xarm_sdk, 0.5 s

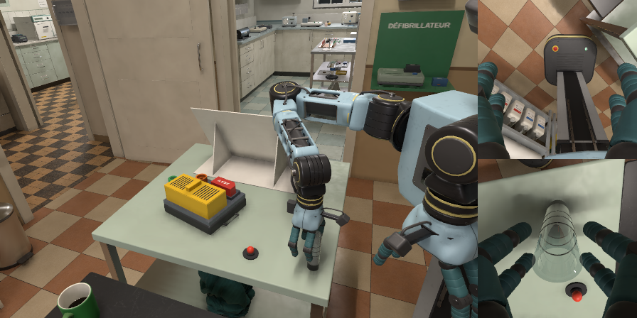R 321 -187 64, -1 0 -100, 81 59 -1, 49, tips 18 -32 131, 19 33 130, -19 32 131, -19 -32 131. L 331 107 248, 0 0 -100, 0 -100 0, 112, tips 19 66 131, 19 -66 131, -19 -66 131, -19 66 131. Base. Camera 680 292 632, -32 -82 -47, -92 39 -5
right.set_servo_cartesian([320.9, -187.4, 64.4, -179.6, -0.3, 126.1])
right.set_gripper_position(372)
right.move_thumb(18.3, -32.4, 130.5)
right.move_index(18.6, 32.7, 130.4)
right.move_middle(-18.6, 32.5, 131.0)
right.move_ring(-18.6, -32.3, 130.6)
left.set_servo_cartesian([331.5, 107.4, 247.7, -180.0, 0.1, 0.0])
left.set_gripper_position(850)
left.move_thumb(18.6, 66.1, 131.0)
left.move_index(18.6, -66.0, 131.1)
left.move_middle(-18.6, -66.0, 131.1)
left.move_ring(-18.6, 66.1, 131.0)
base.move(0.0, 0.0, 0.0)

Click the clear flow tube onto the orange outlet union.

right.set_servo_cartesian([320.7, -187.2, 59.2, -179.8, -0.3, 126.1])
right.set_gripper_position(254)
right.move_thumb(18.3, -21.4, 130.5)
right.move_index(18.6, 21.7, 130.4)
right.move_middle(-18.6, 20.5, 131.0)
right.move_ring(-18.6, -21.3, 130.6)
left.set_servo_cartesian([331.7, 107.7, 247.6, -180.0, 0.1, 0.0])
